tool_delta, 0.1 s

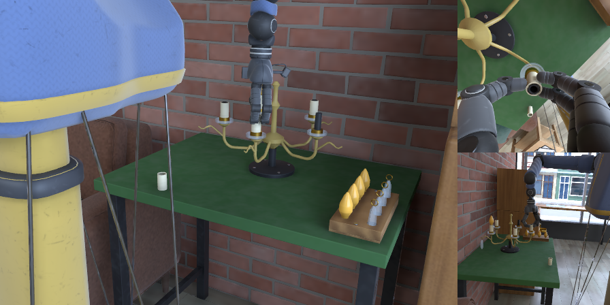R 87 323 1250, -2 100 -6, 8 -6 -99, 16, tips 0 -23 159, 15 14 160, -15 18 160. Base. Camera 520, 1 32 95, 100 -2 0

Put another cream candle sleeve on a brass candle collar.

R500500493500500500503t500498500i500502500m500502500 B500500500
